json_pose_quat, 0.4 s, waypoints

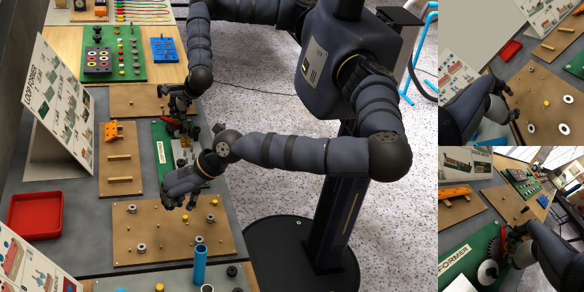R 489 -122 55, 0 0 -100, 29 -96 0, 22, tips 15 27 124, 24 64 125, 5 64 125, -10 43 55, -22 42 51. L 555 334 111, -1 0 -100, -98 19 1, 19, tips 15 -23 124, 15 -71 126, 6 -44 74, -10 -41 66, -22 -39 60. Base. Camera 685 1109 890, -21 -77 -60, -97 21 8
{"right": {"position": [0.489, -0.122, 0.055], "rotation": [0.001, -0.989, -0.148, -0.001], "gripper": 0.022, "thumb": [0.015, 0.027, 0.124], "index": [0.024, 0.064, 0.125], "middle": [0.005, 0.064, 0.125], "ring": [-0.010, 0.043, 0.055], "little": [-0.022, 0.042, 0.051]}, "left": {"position": [0.555, 0.334, 0.111], "rotation": [0.001, 0.637, -0.771, -0.003], "gripper": 0.019, "thumb": [0.015, -0.023, 0.124], "index": [0.015, -0.071, 0.126], "middle": [0.006, -0.044, 0.074], "ring": [-0.010, -0.041, 0.066], "little": [-0.022, -0.039, 0.060]}, "base": [0.000, 0.000, 0.000]}

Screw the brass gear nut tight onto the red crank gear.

{"right": {"rotation": [0.001, -0.885, -0.466, -0.001], "gripper": 0.029, "thumb": [0.015, 0.023, 0.124], "index": [0.024, 0.067, 0.125], "middle": [0.005, 0.068, 0.125], "little": [-0.021, 0.042, 0.051]}, "left": {"position": [0.555, 0.333, 0.111], "index": [0.015, -0.071, 0.125], "ring": [-0.010, -0.040, 0.066], "little": [-0.021, -0.039, 0.060]}}
